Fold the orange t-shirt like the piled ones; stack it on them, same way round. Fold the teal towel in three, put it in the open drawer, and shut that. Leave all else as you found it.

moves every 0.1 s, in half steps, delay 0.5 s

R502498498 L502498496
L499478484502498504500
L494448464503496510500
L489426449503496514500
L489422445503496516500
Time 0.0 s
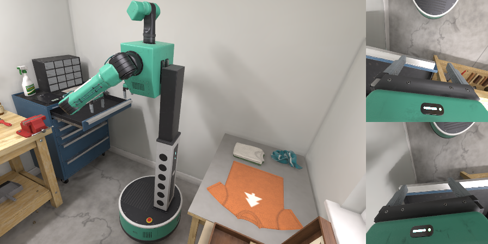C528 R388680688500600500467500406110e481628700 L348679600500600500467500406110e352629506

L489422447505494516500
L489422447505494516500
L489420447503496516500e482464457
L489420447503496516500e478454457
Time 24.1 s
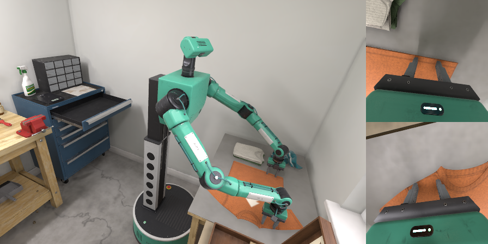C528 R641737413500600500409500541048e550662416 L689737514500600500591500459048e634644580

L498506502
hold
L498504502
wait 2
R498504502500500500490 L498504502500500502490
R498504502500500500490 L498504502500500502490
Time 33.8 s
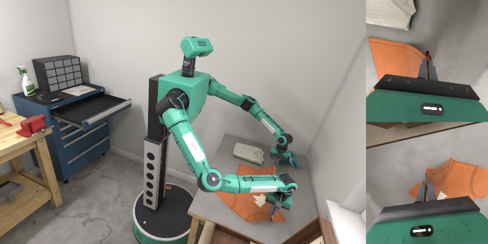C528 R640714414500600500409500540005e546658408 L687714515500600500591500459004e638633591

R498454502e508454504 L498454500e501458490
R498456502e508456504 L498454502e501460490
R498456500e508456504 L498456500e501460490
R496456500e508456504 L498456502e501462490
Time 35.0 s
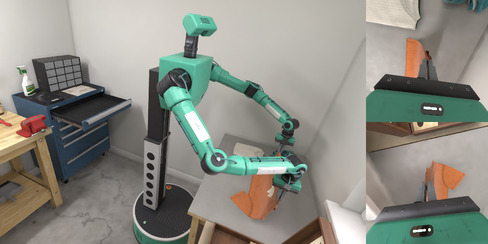C528 R640686414500600500409500540005e546631407 L687685515500600500591500459004e639606592

hold
R498496500
hold
R498492500498500500500 L498492500
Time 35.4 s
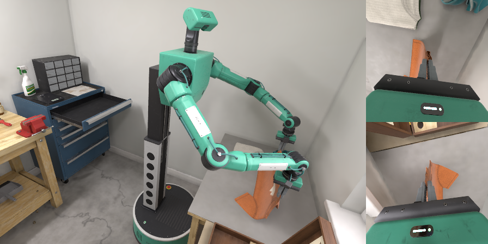C528 R639683414500600500409500540005e546625408 L687682515500600500591500459004e638600591

R502482496498500498500 L500482496
R506472492 L504472494498500498500
R507468490498500496500 L506466492498500496500
R509464490498500496500 L508462492498500496500
R511460489498500494500 L510460493498500496500
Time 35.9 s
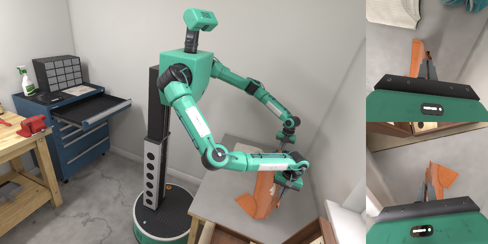C528 R640682414500600500409500540005e546625408 L687682515500600500591500459004e638600591

R513456487498500494500 L513458491498500494500
R515456487496502494500 L515454489496500494500
R519452485496502494500 L517450487496500494500
R523450485496500494500 L521450487496498494500
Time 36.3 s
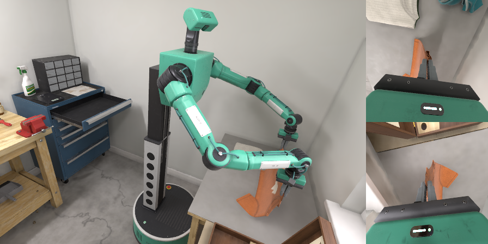C528 R641677412502600498409502540005e546623407 L688676514502600499591498459004e639598591

R523448485496500494500 L523450487498500492500
R525448485496500492500 L523450487498500492500
R525450485496500492500 L525452487496500492500
R527452487497500490500 L527452487495500490500e507476484
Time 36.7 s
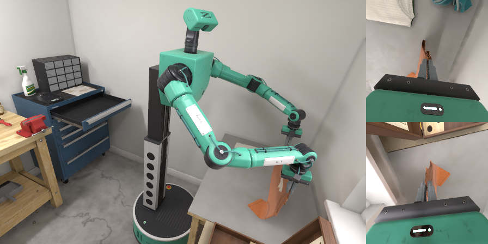C528 R644670409506600497409506541005e547620405 L691669512505600497591494459004e640595591

R527456487497500490500 L527456487497500490500
R527460487496500492500 L527460489496500492500
R525464489496500492500 L525466489496500492500
R523468491496500492500 L523468491496500492500
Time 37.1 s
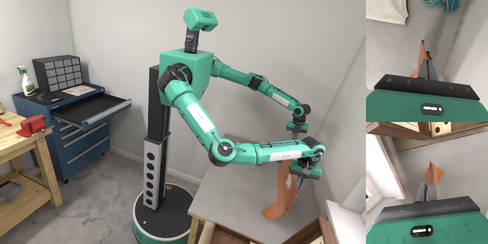C528 R650658406511599494410513541005e551615404 L697657508511599495591488460004e641590590

R521470491496500494500 L521470491496500492500
R518472493496500496500 L518474493
R514478495496500496500 L514480495498500496500
R506488498 L506488498
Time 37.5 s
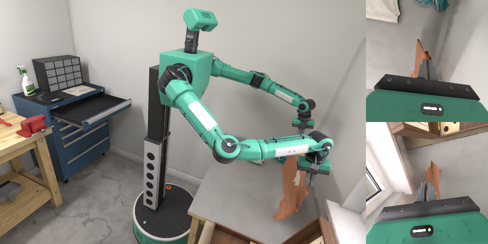C528 R656650403517598492410519540005e554611404 L702649506516598492590482460004e642586588

R500496500500500498500 L500494500
hold
hold
hold
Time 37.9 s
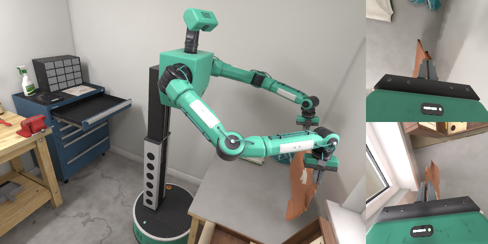C528 R662643401522597490411524540005e557608404 L708643503521597490589477460004e643584586

hold
hold
hold
hold
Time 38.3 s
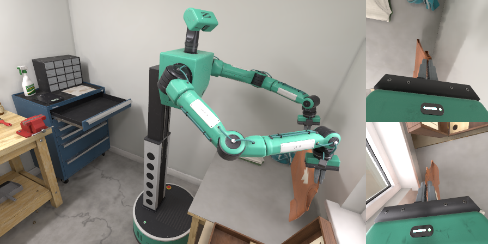C528 R662643401523597489412525540005e558607405 L709642503522597490589476460004e643583585

hold
hold
hold
hold
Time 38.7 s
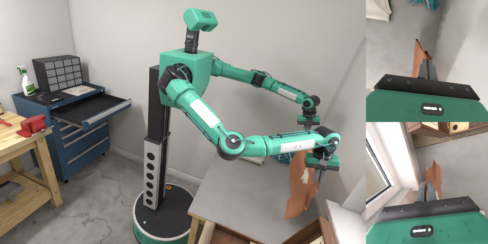C528 R662643401523597489412525540005e557607405 L709642503522597490589476460004e643583585

hold
hold
hold
R484504507 L484504507500500498500
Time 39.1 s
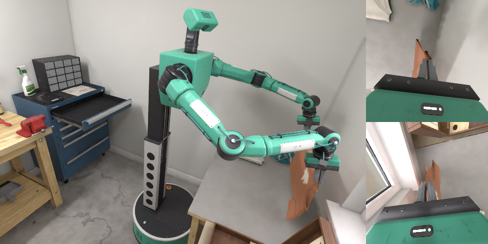C528 R662643401523597489412525540005e557607405 L709642503522597490589476460004e643583585

R471512512500500498500 L471512512
R465516514 L467518516498500496500
R465514514498500498500 L467516516
R465518514498500498500 L465518514498500498500
R465520516 L467518514498498498500e497508520
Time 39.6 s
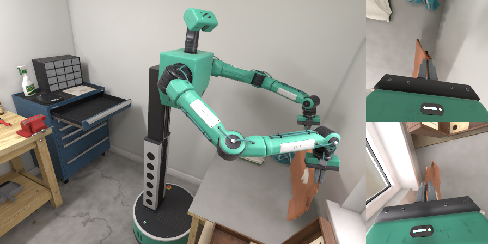C528 R662643401523597489412525540005e557607405 L709642503522597490589476460004e643583585

R465522514500500496500 L465522514498500496500e497506522
R463522516 L463522516500500496500
R461524516498500498500 L461524518500500496500
R461524518498500498500 L461526518
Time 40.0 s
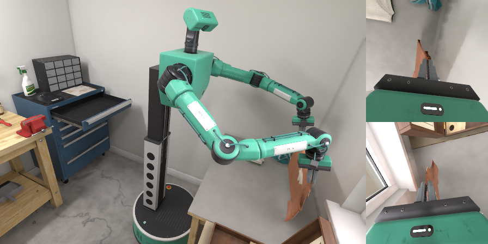C528 R656646403524596489412526540005e551612402 L703646506524596489588474460004e642585592

R459530518498500496500 L459530518498500498500
R457530518 L459532520498500496500
R457534518498500496500 L457534520498500496500
R457536520498500496500 L457534520498500496500
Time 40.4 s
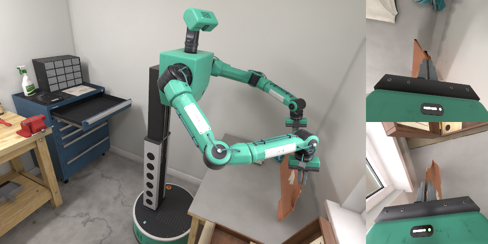C528 R649651406526596488413529539005e544617399 L696651509527596489587471461004e641587599

R453540519498500496500 L455538519498500496500
R453540519498500496500 L453540521498500494500
R451544521498500496500 L451544521498500494500
R451546521498500494500 L451546523498500496500
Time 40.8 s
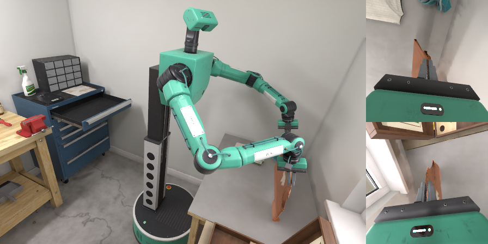C528 R641658410528595487413531539005e535622398 L687658512529595488587469461004e639590605

R451548521 L451548521496500496500e487520521
R449548521498500496500 L451548521496500494500
R449550523498500494500 L449550523498500494500
R449550523498500494500 L449550523498500496500
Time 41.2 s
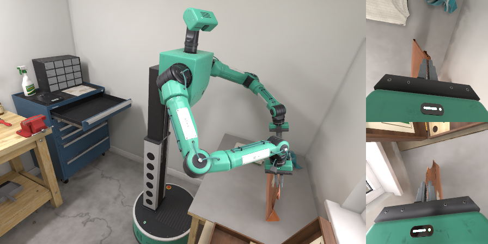C528 R632666414531594485414534538005e525627396 L678666516532594486586465462004e637594612

R447550523498500496500 L447552525498500496500
R447550523496500496500 L447550523496500494500
R447550523496500494500 L447550523496500494500
R447550523498500494500 L449550523498500494500
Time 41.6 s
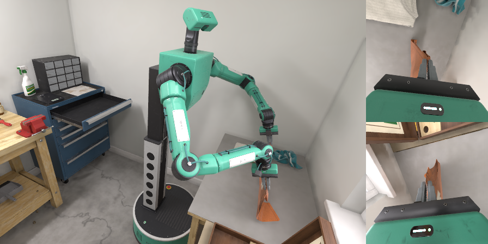C528 R623676418534593485415537538005e515631396 L669675520535593485585462463004e633599617

R449550523498500494500 L449550523498500494500
R449550523498500494500 L449548523498500494500
R451548523498500494500 L451548523496500494500e479528511
R453546521496500496500e465508508 L453548521496500494500
